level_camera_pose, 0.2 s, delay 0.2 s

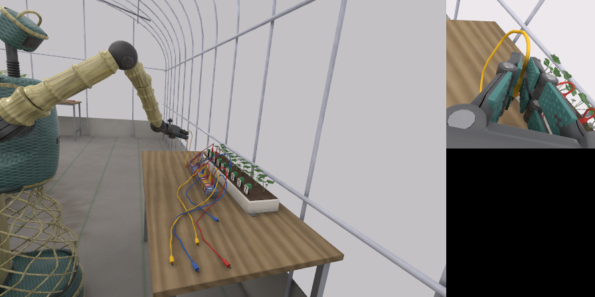R -228 291 1543, 62 33 71, 78 -29 -55, 10. Base. Camera 498, 2 23 97, 100 -10 0
R443573636562533571578471445010 B500500500

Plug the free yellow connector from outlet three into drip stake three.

R460572641579517559562482423000
